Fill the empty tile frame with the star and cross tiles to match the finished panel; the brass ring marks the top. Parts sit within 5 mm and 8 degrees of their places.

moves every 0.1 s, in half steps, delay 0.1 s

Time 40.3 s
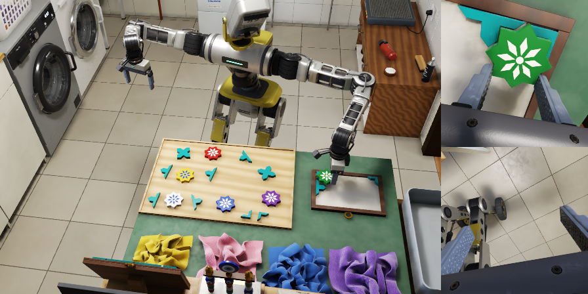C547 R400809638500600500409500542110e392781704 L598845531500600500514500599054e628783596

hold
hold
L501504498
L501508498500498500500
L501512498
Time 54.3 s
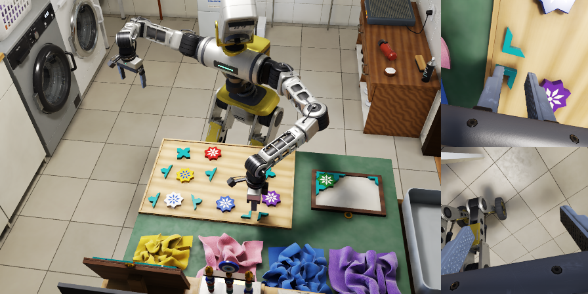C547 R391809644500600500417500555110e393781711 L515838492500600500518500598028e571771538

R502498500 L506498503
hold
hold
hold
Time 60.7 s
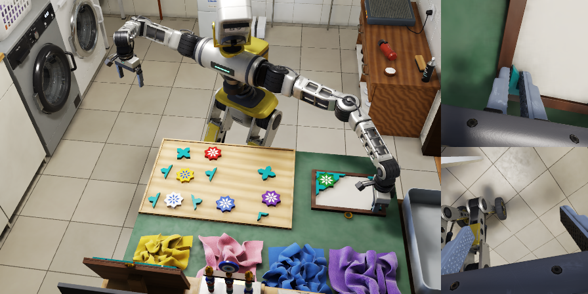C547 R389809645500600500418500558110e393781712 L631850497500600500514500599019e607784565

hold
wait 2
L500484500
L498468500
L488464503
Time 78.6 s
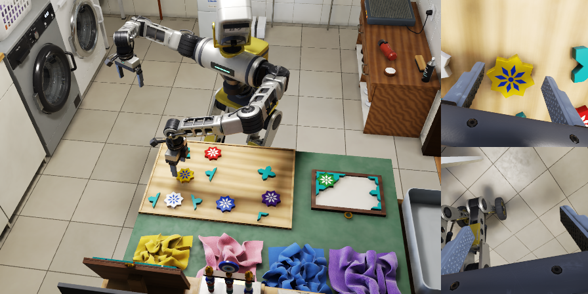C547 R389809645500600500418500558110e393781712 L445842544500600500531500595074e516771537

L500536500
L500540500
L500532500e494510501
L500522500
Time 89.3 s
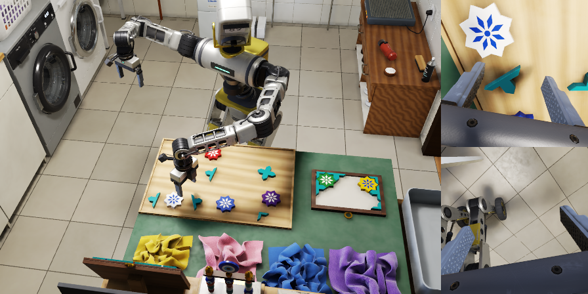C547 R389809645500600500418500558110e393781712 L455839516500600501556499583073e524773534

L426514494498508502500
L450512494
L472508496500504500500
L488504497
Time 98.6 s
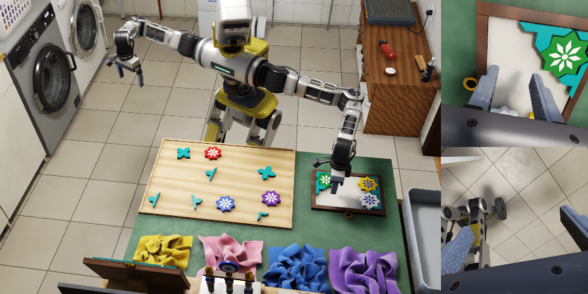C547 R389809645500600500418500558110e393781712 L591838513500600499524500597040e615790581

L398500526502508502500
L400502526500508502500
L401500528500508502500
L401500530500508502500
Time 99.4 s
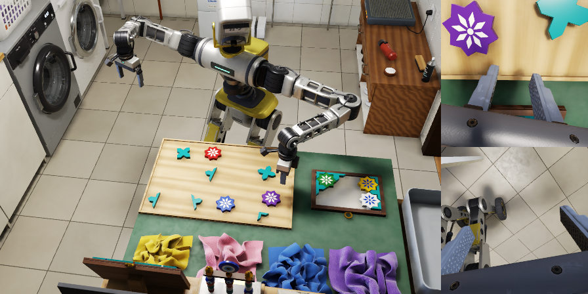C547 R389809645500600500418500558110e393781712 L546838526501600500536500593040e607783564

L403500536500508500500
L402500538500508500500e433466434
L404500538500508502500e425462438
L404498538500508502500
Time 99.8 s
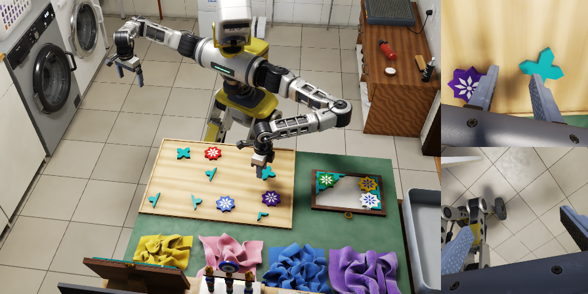C547 R389809645500600500418500558110e393781712 L525838534501600500542500591040e595777550

L406500542502508500500
L406500542500508500500
L406500544500508502500
L406500546502508502500e394480469
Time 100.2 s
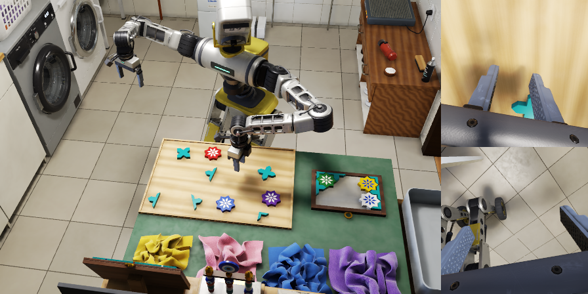C547 R389809645500600500418500558110e393781712 L504838543501600499547500588040e574771537

L406498546500508502500
L408498546500508500500
L410500549500508500500
L410500549500508502500e393494505
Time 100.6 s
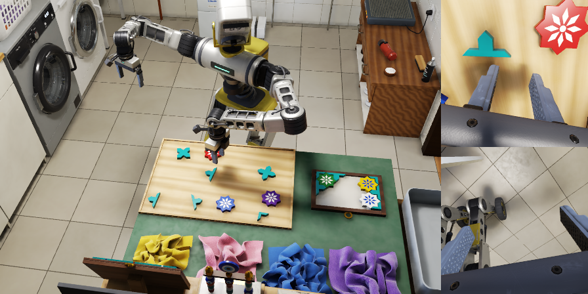C547 R389809645500600500418500558110e393781712 L483838554501600500552500585040e550767532

L409500551500508502500e395496513
L409500551500508500500e398500520
L411506553500508500500e402506526
L413510551500508502500e407510532
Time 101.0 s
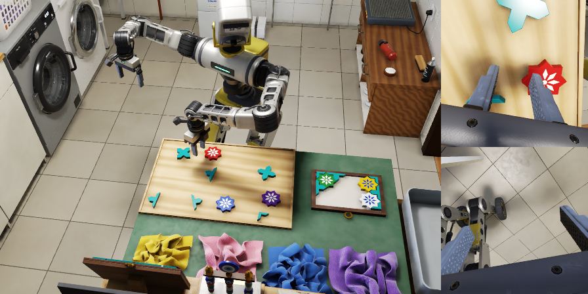C547 R389809645500600500418500558110e393781712 L463838565501600500557500582040e525767534

L426514546502508502500e423516532
L441514537502508502500e437514531
L460512525500506502500
L477508516500504500500
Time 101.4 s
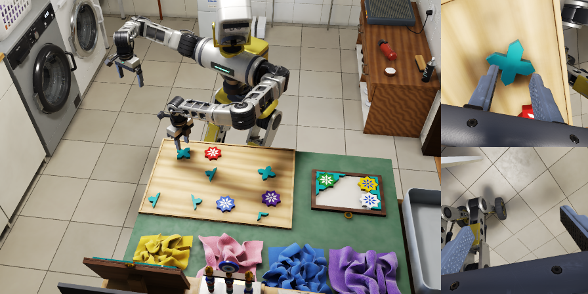C547 R389809645500600500418500558110e393781712 L446841575500600500562500578040e508769542

L489504507500502500500
hold
hold
hold
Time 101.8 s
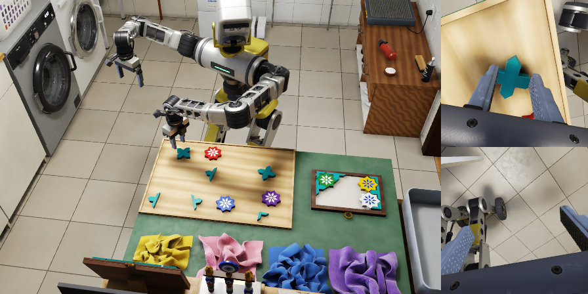C547 R389809645500600500418500558110e393781712 L443842577500600500564500577040e504771544

L500518496
L500536496500502500500
L500538498
L500532500
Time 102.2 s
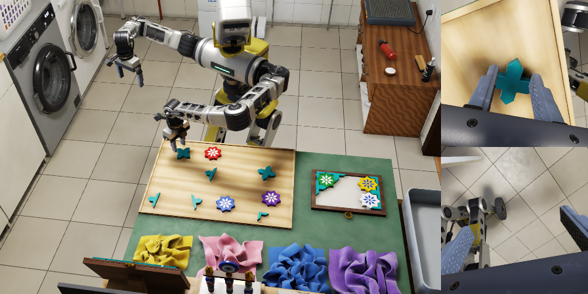C547 R389809645500600500418500558110e393781712 L443847577500600500564500577040e504773543

L500522500
L500514500
L500506500
hold
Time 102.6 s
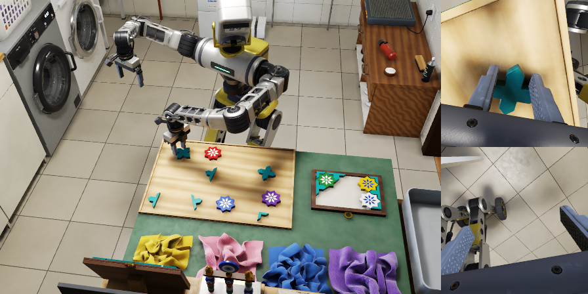C547 R389809645500600500418500558110e393781712 L443851577500600500564500577040e503776543

L500500500500500500460
hold
hold
hold
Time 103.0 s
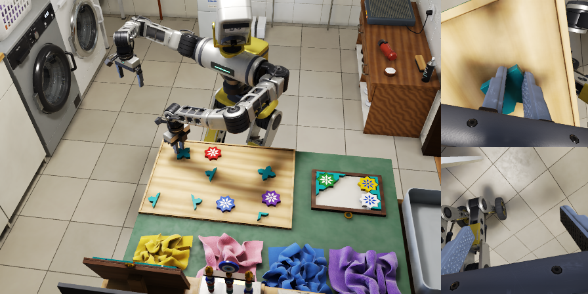C547 R389809645500600500418500558110e393781712 L443851577500600500564500577021e503776543

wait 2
L500484500
L502468498
L509462493500498500500
L519464486500496500500
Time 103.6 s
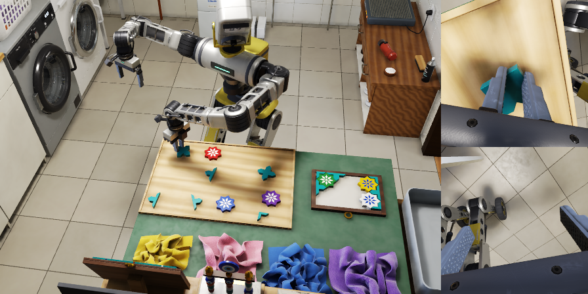C547 R389809645500600500418500558110e393781712 L443847576500600500564500577021e504774543

L538470473500494500500e542472479
L555474460500492500500
L570476450500492500500
L583480445500492500500
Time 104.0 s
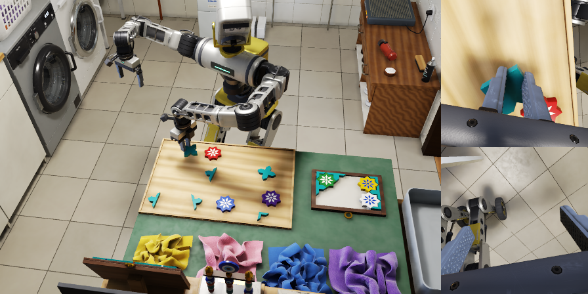C547 R389809645500600500418500558110e393781712 L453840569500600500560500580021e513769539

L587488443500492500500
L589496445500492498500e602490480
L591500447500492498500
L591500449500492498500
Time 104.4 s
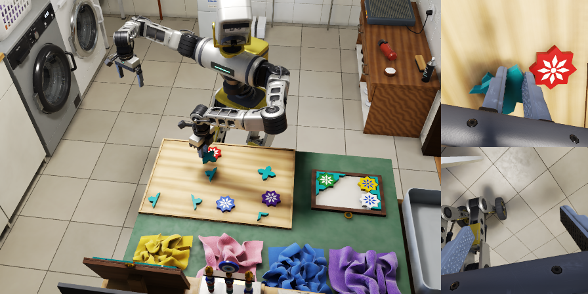C547 R389809645500600500418500558110e393781712 L470838558499600500556500583021e536767532

L592500452500492498500
L592500452498492498500
L594500454498490500500e604508523
L596500456500490500500e610512531
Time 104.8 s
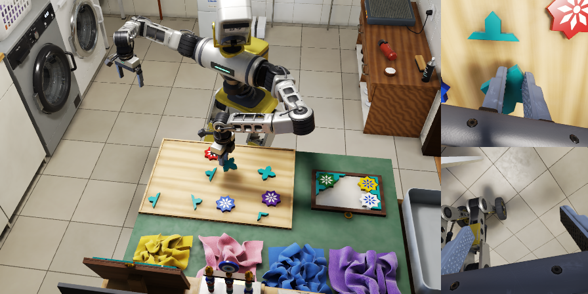C547 R389809645500600500418500558110e393781712 L493838546500600500550500587021e560769533

L596500458500492498500e601516539
L596500460500492498500e598518546
L595500464500492500500
L597500464500492500500
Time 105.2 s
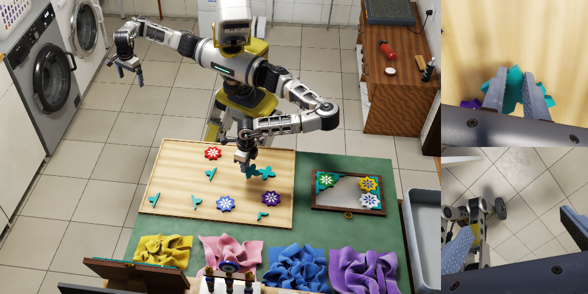C547 R389809645500600500418500558110e393781712 L514838537499600500544500590021e583772542

L599500466500492498500
L599498468500490498500
L601500470498490498500
L601500470498492498500
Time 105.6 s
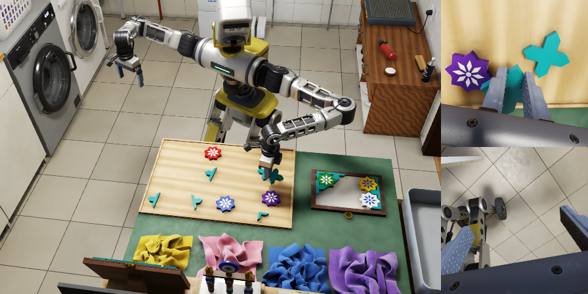C547 R389809645500600500418500558110e393781712 L536838530499600500537500593021e601780556

L601500472500492500500
L600500474500492500500e535534565
L602500478500492498500
L602500480500492498500
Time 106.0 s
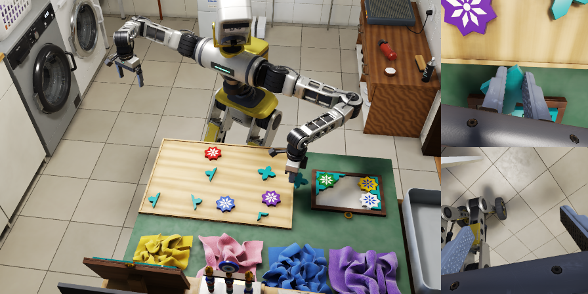C547 R389809645500600500418500558110e393781712 L559838524499600500532500595021e611787572

L604500483500490498500
L604500485500490500500
L601500486498492500500e511518541
L603500489498492498500
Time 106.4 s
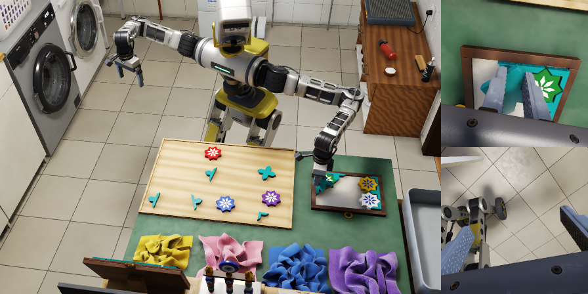C547 R389809645500600500418500558110e393781712 L582838520499600500525500597021e615790583

L603508491500492498500
L601518492500492498500
L589524495500492500500e503506516
L570526498500492500500e501508512
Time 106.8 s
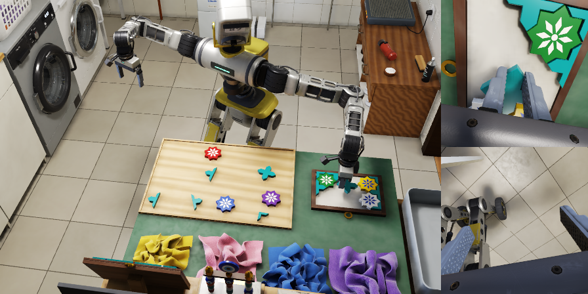C547 R389809645500600500418500558110e393781712 L605841519500600500519500598021e617792589

L548522498498492498500e500506504
L528514498
L512506499
L504502500500498500500
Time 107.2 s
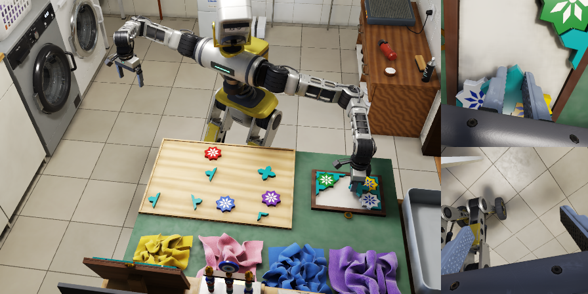C547 R389809645500600500418500558110e393781712 L614845518500600500515500599021e617793590

hold
hold
L496502500
L494506500500502500500
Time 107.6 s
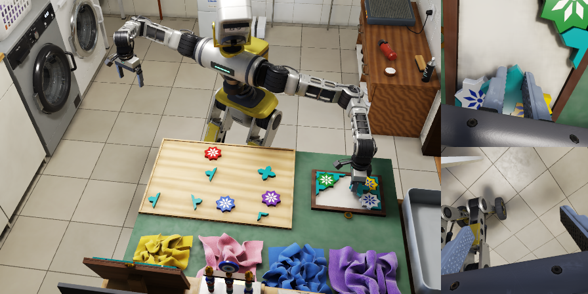C547 R389809645500600500418500558110e393781712 L615845518500600500514500599021e617793591

L496512500
L500516500
L500518500
L500516500
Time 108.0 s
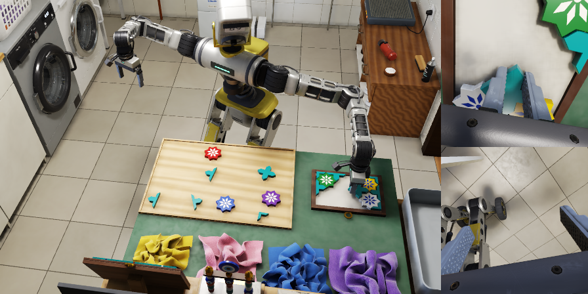C547 R389809645500600500418500558110e393781712 L614848518500600500515500599021e617793591

L500512500
L500506500500500500510
L500502500500500500509
hold
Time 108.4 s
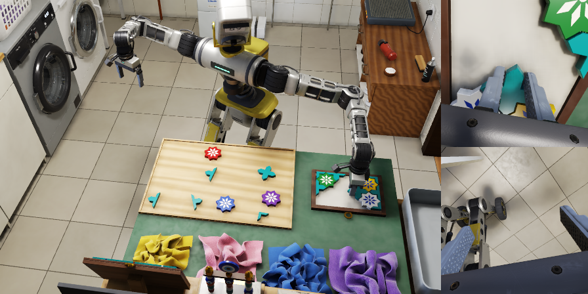C547 R389809645500600500418500558110e393781712 L614850518500600500515500599031e617794591

hold
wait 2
L500486500
L498470502
L488462503500494500500
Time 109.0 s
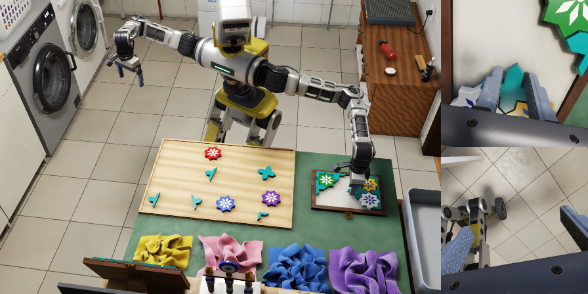C547 R389809645500600500418500558110e393781712 L614848518500600500515500599030e617793591

L476464504500486500500
L455470506500480500500e498506496
L433474508502476500500
L415478511502474500500
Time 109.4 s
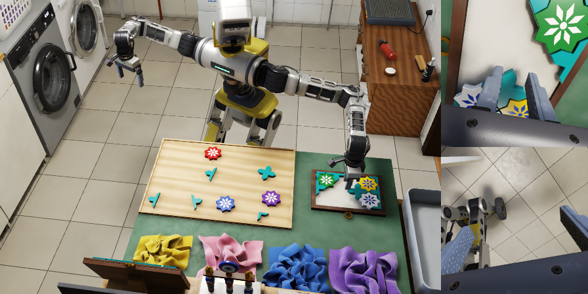C547 R389809645500600500418500558110e393781712 L606841519500600500503500600030e617793591

L401484514500472500500
L394492515500472500500e496500480
L394498517500472502500e492500471
L396500515500472502500e489492461
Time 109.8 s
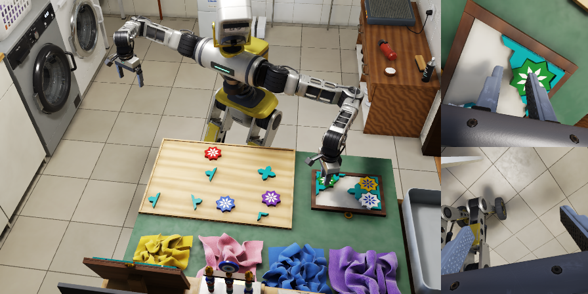C547 R389809645500600500418500558110e393781712 L587838522501600500485500599030e616793587

L396500515502472500500e488486453
L394500515502472502500
L394500515500472502500
L396500515500472500500
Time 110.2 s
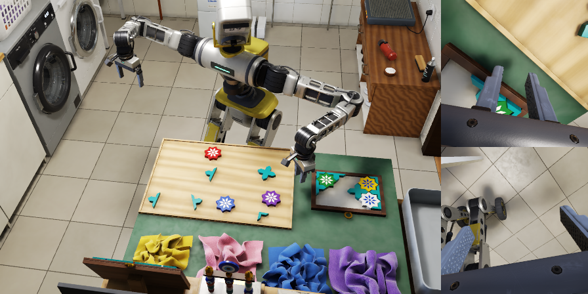C547 R389809645500600500418500558110e393781712 L561838526500600500462500593030e614790577

L396500515500470500500
L394500515500470502500
L394500515500472502500
L397500513500472502500
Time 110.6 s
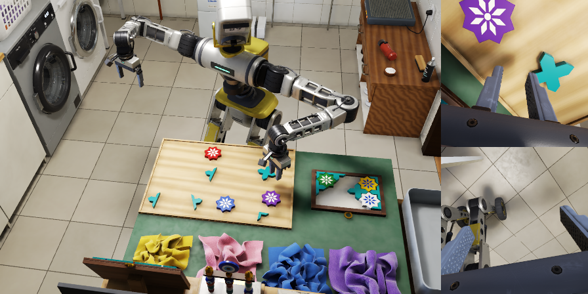C547 R389809645500600500418500558110e393781712 L538838530501600500443501582030e605782561

L397500513500472502500e420460427
L395498513500472502500e413456433
L394498515500472502500
L396500515500472502500
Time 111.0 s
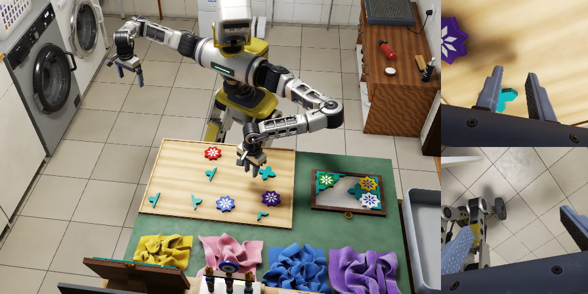C547 R389809645500600500418500558110e393781712 L514838533500600500427501568030e587773544

L396500515500472502500
L394504515502472500500
L397510513502472500500
L411514513500472502500e407492484
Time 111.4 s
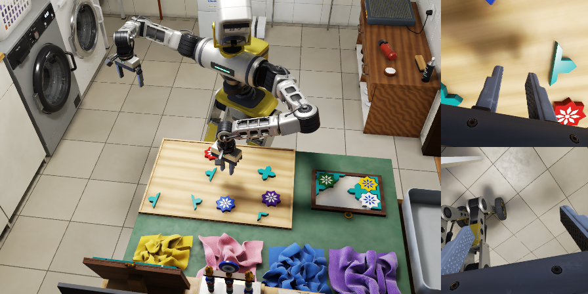C547 R389809645500600500418500558110e393781712 L494838536501600500416500554030e564768534

L429514510498474502500
L453512506498478502500
L472508504500486502500
L486504501500494502500
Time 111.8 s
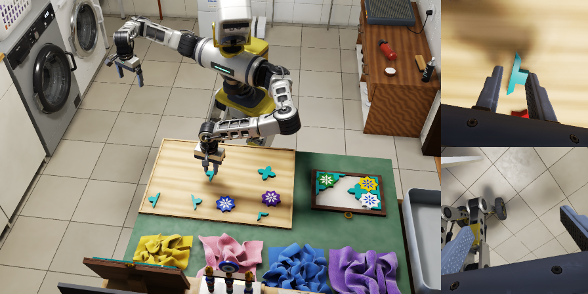C547 R389809645500600500418500558110e393781712 L477842538500600500406500535030e547767532

L496500500500498500500
hold
hold
L504508496
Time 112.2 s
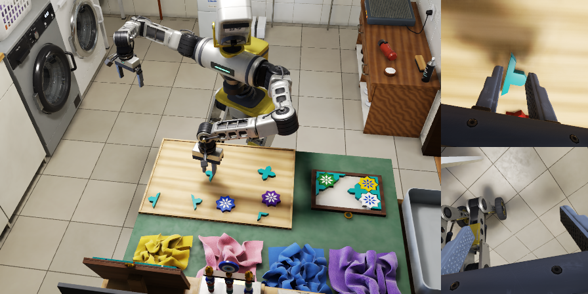C547 R389809645500600500418500558110e393781712 L476842538500600500406500533030e545768532

L507518493500502500500
L504526494
L500530498
L500528500
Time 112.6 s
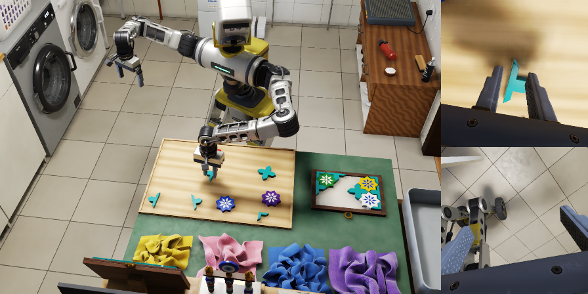C547 R389809645500600500418500558110e393781712 L477846537500600500406500534030e546770531

L500524500
L500518500
L500510500
L500504500
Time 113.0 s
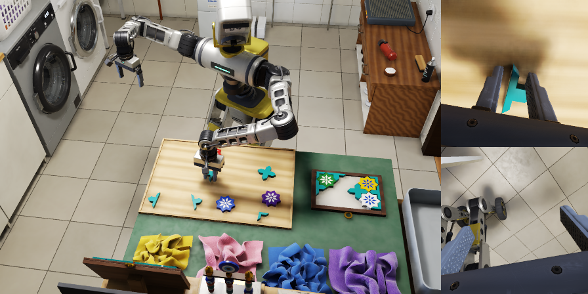C547 R389809645500600500418500558110e393781712 L477851537500600500406500534030e545772531

hold
L500500500500500500470
hold
hold
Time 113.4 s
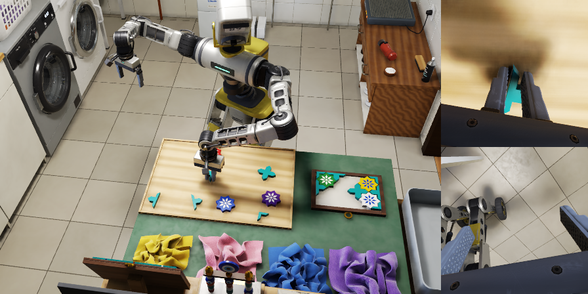C547 R389809645500600500418500558110e393781712 L477851537500600500406500534009e545772531

hold
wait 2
L500484500
L502468500500502500500
L512464499500506500500
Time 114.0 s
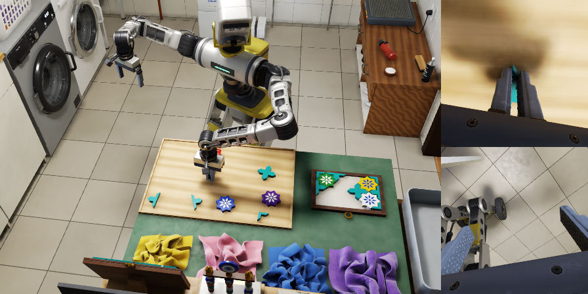C547 R389809645500600500418500558110e393781712 L477850537500600500406500534009e545772531

L525464494500512500500
L545468488500520500500e552482506
L566474481500524500500e571486510
L584478477500526500500e589494517
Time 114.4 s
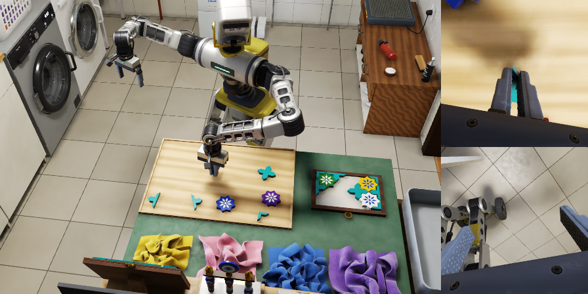C547 R389809645500600500418500558110e393781712 L483842536500600500410500543009e552768532

L597482472500528500500
L603488472502528498500
L603496472500526498500
L603500470500526498500
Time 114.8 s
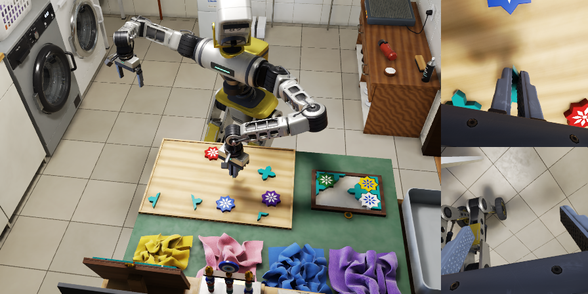C547 R389809645500600500418500558110e393782712 L503838530499600500420499560009e574769537

L603500470500528498500
L603500470500528500500
L601500470500528500500
L601500472500528498500
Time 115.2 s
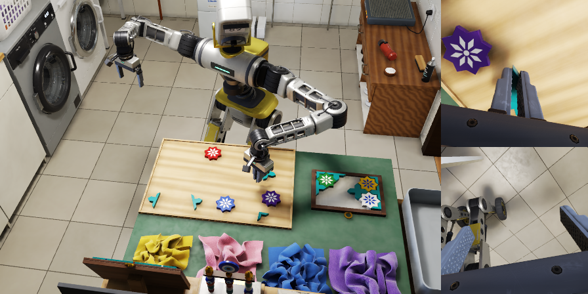C547 R389809645500600500418500558110e393782712 L526838524499600500434499576009e594776549

L601500472498528498500
L603500470498528500500
L603500470500528500500
L603502472500528498500
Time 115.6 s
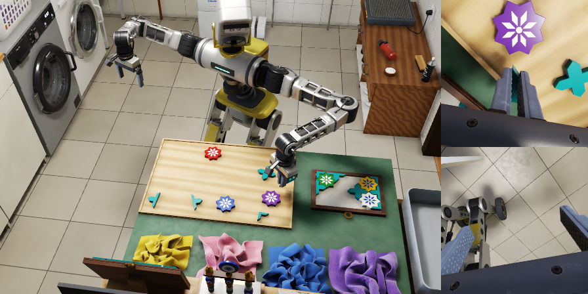C547 R389809645500600500418500558110e393782712 L549838517499600500452500588009e606783562

L601500470498528498500e521522540
L603500470500528498500e515520531
L601500470500528500500e512516527
L601502472500528498500
